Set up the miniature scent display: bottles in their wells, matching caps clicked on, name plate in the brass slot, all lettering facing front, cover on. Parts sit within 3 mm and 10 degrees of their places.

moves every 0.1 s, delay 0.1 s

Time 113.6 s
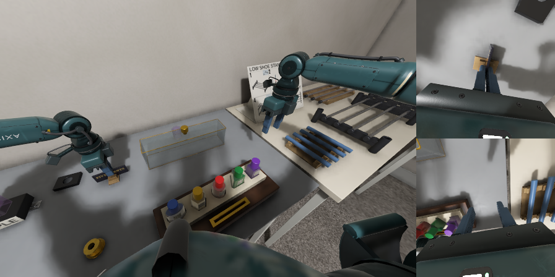C541 R558580353500600500586500550050e608524296 L410609325500600500454500589004e376527262

hold
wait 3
L500493500
L502485500
L509479497
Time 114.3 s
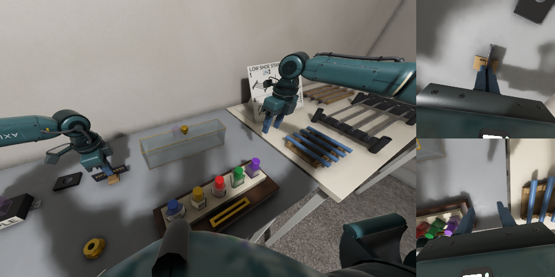C541 R558580353500600500587500550050e608524296 L411606325500600501454499589004e376526262

L519476493
L532475489
L542475486e509483507
L546477484e513481511
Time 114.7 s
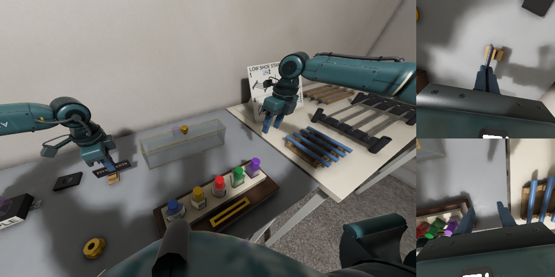C541 R558580353500600500587500550050e608524296 L423595320499600501454499589004e378521263

L547478484499499499500e515483513
L548478484e517483514
L548478484
L548478484500500500500
